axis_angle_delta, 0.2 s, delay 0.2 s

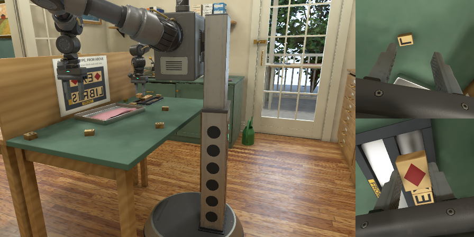R 449 -380 68, 0 -1 -100, 99 -11 0, 39. L 431 320 183, 0 0 -100, 100 1 0, 51. Base. Camera -250 1198 384, 26 -93 -28, -96 -26 -1

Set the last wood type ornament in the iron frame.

right position: 0.0 0.1 -0.6; gripper: 3.6
left position: 0.0 0.0 0.0
